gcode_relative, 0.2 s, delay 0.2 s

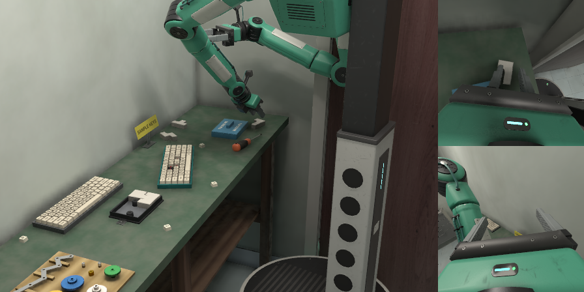R 511 -46 378, 50 86 -2, 86 -50 -4, 110. L 381 -211 61, -11 -68 -72, -99 15 0, 35. Camera -617 1539 801, 51 -76 -40, -83 -55 -1

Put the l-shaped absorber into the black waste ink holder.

T2 G91 G1 X0.9 Y-3.6 Z-11.2 A-0.3 B0.1 C0.0 S35.1
